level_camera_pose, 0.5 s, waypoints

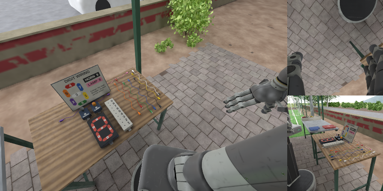R 547 512 305, 0 100 0, -98 0 17, 152, tips 0 -92 176, 30 90 178, 0 90 178, -30 90 178. Base. Head 10 53. Camera 1761, 0 80 60, 100 0 0
R637628326500600500402500517152t500500500i500500500m500500500r500500500 B500500500 E500500

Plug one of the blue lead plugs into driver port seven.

R637628327 B533504644
